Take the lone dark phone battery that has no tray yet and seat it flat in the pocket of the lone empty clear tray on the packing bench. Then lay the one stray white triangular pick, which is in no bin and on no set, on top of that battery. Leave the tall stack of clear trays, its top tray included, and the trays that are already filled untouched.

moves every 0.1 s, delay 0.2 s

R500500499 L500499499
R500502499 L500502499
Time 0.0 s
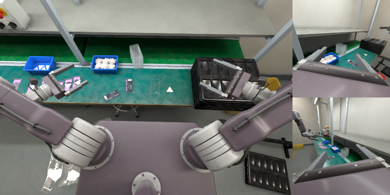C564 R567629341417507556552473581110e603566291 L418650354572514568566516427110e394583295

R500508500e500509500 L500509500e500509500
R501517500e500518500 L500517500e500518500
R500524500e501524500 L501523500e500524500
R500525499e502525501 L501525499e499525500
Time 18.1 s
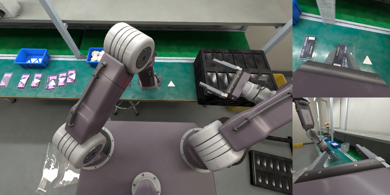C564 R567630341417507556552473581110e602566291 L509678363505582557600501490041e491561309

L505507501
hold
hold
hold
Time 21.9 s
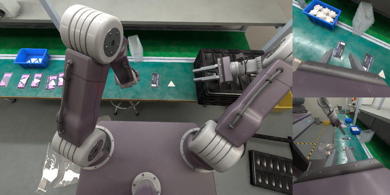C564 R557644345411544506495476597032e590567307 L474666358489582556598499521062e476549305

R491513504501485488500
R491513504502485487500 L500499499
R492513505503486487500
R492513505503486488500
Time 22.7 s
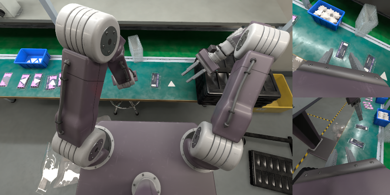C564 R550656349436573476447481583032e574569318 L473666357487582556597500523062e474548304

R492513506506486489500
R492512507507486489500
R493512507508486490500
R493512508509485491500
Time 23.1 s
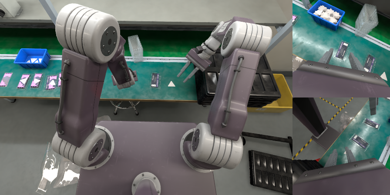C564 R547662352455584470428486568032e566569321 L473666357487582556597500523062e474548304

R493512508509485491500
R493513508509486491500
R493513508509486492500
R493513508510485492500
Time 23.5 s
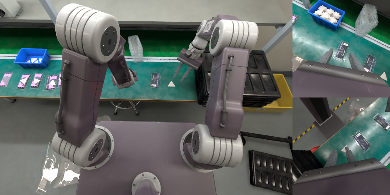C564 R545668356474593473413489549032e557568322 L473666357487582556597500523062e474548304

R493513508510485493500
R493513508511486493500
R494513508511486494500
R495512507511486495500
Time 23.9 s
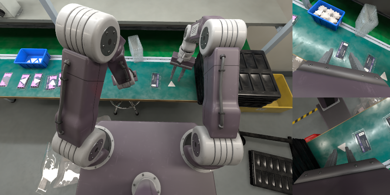C564 R542674360489598482404494528032e550567322 L473666357487582556597499523062e474548304

R495512506510486496500
R496513504508489497500
R498515502506493498500
R499513501503497499500
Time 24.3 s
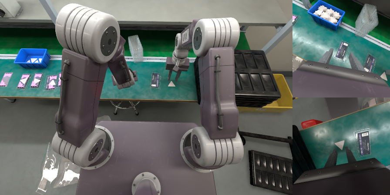C564 R540680363498600496400499507032e545565322 L473666358487582556597499523062e475548305

hold
hold
R500499499
hold
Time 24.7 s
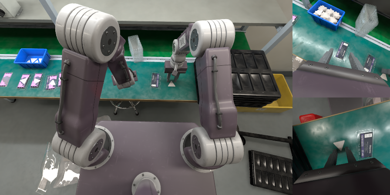C564 R539684364500600500400500502032e543567322 L473666357487582556597499523062e474548304

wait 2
R500499498
L501499500
hold
L500500499
hold
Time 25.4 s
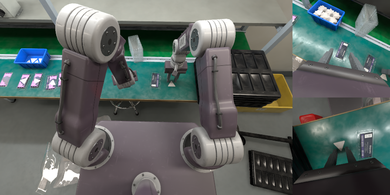C564 R539684363500600500400500503032e543567322 L473665358487582556597499523062e475548304

hold
R500501499
R501503498501499499500
R501504498
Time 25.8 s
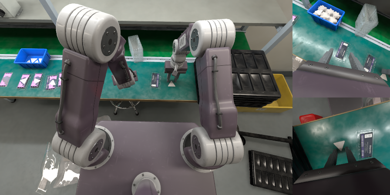C564 R539684363500600500400500503032e543567322 L473666358487582556597499523062e475548305

R500505498
R499505499
R500505499
R500499499
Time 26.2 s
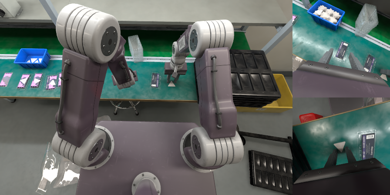C564 R540686363501600500400501502032e543568323 L473666358487582556597499523062e475548305

hold
hold
hold
hold
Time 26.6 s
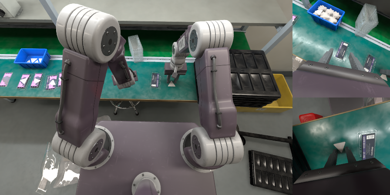C564 R540686363500600500400500502032e543568323 L473666358487582556597499523062e475548305

hold
R500500500
R500501499
R500501493
R500501486
R499502479
R499502476
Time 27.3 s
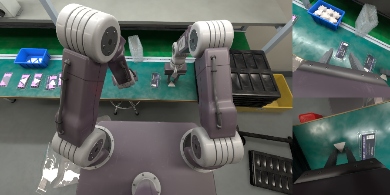C564 R540687362500600501400500502032e543568323 L473666358487582556597499523062e475548305

R499501477
R500501477
R500501478
R500502477
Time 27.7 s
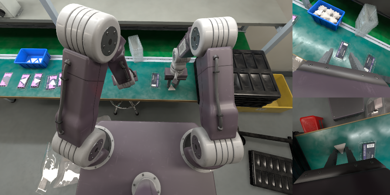C564 R539687354500600501400500502032e542564321 L473666358487582556597499523062e475548305

R500501478
R500501478
R500501481
R500501485
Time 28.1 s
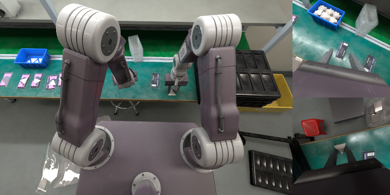C564 R539687345500600501400500502032e542561318 L473666358487582556597499523062e475548305

R500501491
hold
hold
hold
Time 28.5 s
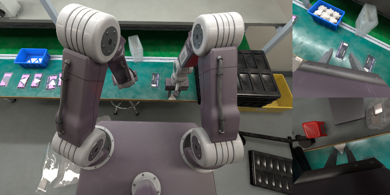C564 R539687339500600501400500502032e542559317 L473666358487582556597499523062e475548305

R500501496
R500501493
R500501493
R500502494
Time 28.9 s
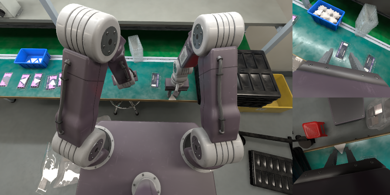C564 R539687339500600500400500502032e542559316 L473666358487582556597499523062e475548305

hold
R500501496499500500528
hold
hold
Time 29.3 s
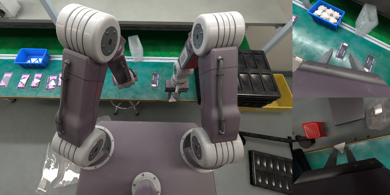C564 R539687337500600501400500502032e541558316 L473666358487582556597499523062e475548305

hold
R500501498
R500499495
R500497491
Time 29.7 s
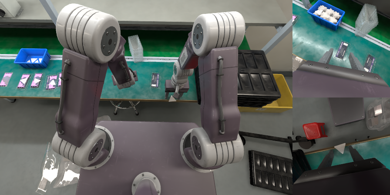C564 R539687337500600500400500502060e541558316 L473666358487582556597499523062e475548305

R500497486
R500498484
R499499486
R499500489
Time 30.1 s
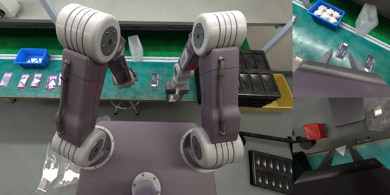C564 R539686333500600500400500502060e541557315 L473666358487582556597499523062e475548305

hold
R500500497
R500502499
R500504499
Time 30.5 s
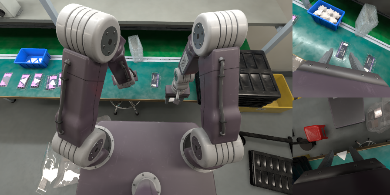C564 R539686329500600500400500502060e541556314 L473666358487582556597499523062e475548305

R500503499
hold
hold
R500499500500500500487
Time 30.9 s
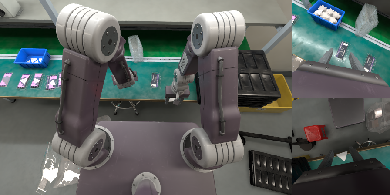C564 R539687329500600500400500502060e541557315 L473666358487582556597499523062e475548305

hold
hold
hold
R500500498500500500494
hold
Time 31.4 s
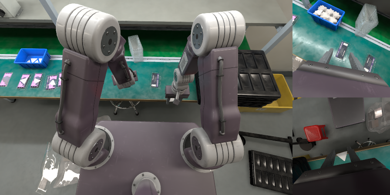C564 R539687329500600500400500502047e541557315 L473666358487582556597499523062e475548305

R500499499500500500497
hold
R500499499501500500497
R500500499
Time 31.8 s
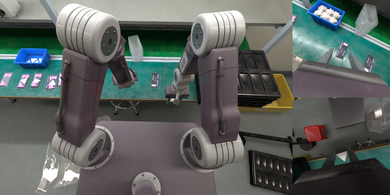C564 R539687329500600500400500502043e541557315 L473666358487582556597499523062e475548305

hold
hold
R496483504
R491470511
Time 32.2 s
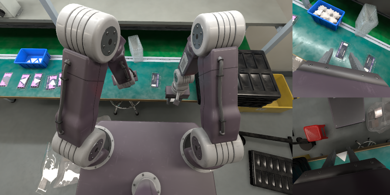C564 R539687329500600501400500502043e541557315 L473666358487582556597499523062e475548305

R480474524
R471487536499501500500
R466494544
R466497545
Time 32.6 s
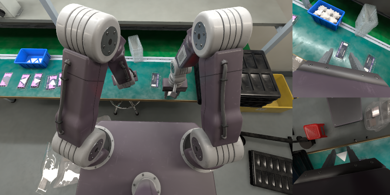C564 R533678337500600501400500502043e539552310 L473666358487582556597499523062e475548305

R468500542
R471502536
R480509525
R489516514
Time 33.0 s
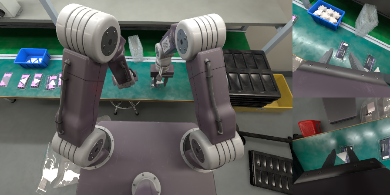C564 R519678355501600499400501503043e532560315 L473666358487582556597499523062e475548305

R496513506
hold
hold
hold
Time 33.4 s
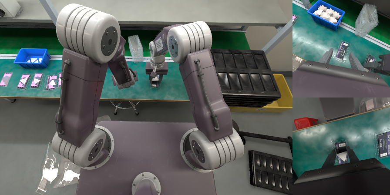C564 R515683361500600500400500503043e529568319 L473666358487582556597499523062e475548304

hold
R500501498
R500503497
R501504497
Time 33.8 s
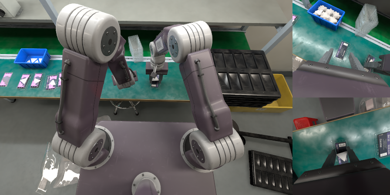C564 R515683361500600500400500503043e529568320 L473666358487582556597499523062e475548305

R501504498
R500504499
R500504500
R500504500
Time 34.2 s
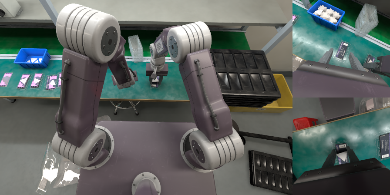C564 R515685360500600500400500503043e529568320 L473666358487582556597499523062e475548305

R500499499
hold
hold
hold
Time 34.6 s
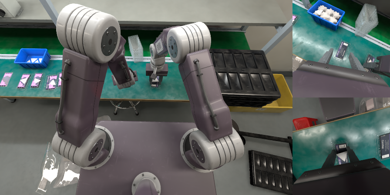C564 R515685360500600500400500503043e529569320 L473666358487582556597499523062e475548305

hold
hold
R500499500500500500521
hold
hold
